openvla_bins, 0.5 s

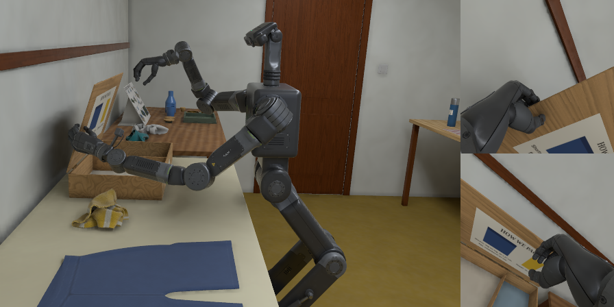R -387 -318 2025, -47 86 19, -88 -45 -17, 20, tips 15 29 124, 21 64 125, 4 64 126, -13 65 122, -27 67 109. L -560 -95 1749, -40 -50 77, 84 13 52, 14, tips 15 -32 124, 21 -61 126, 4 -61 125, -12 -62 121, -28 -64 109. Base. Camera 1447, 5 -97 -24

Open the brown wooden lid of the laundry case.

136 147 143 128 128 126 53 128 128 128 128 128 128 128 128 128 128 128 128 128 128 128 113 124 126 131 132 107 25 128 128 128 128 128 128 128 128 128 128 128 128 128 128 128 128 128 128
